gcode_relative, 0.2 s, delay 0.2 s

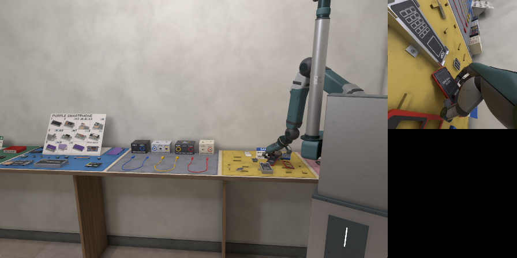R 271 443 875, 47 3 -88, -16 99 -5, 31, tips 16 15 110, 16 78 110, 6 45 63. Base. Camera -1203 -54 1405, 78 58 -22, 60 -80 -1

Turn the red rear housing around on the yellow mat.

G91 G1 X2.0 Y-0.2 Z-6.8 A0.0 B0.0 C0.0 S15.8
